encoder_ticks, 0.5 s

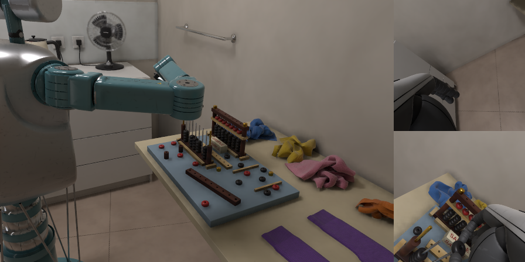R joints 92 56 -81 115 51 -89 82, 542 -280 958, 0 0 -100, 91 -41 0, 9, tips 18 30 106, 18 64 107, 7 44 63. L joints -24 45 21 144 39 -80 26, 318 345 825, -14 0 -99, -99 0 14, 96, tips 15 12 123, 21 -106 124, 4 -106 125. Torso joints 257. Base. Camera -330 -959 1385, 74 54 -40, 61 -79 4
3098,2684,1124,3358,2627,1036,2979,9,18,30,106,18,64,107,7,44,63,1771,2562,2284,3685,2490,1133,2341,96,15,12,123,21,-106,124,4,-106,125,257,0,0,2048

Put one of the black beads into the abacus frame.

3089,2686,1120,3359,2615,1044,2984,0,18,36,104,19,59,105,7,44,63,1771,2562,2284,3685,2490,1134,2341,96,15,12,123,21,-106,124,4,-106,125,257,0,0,2048
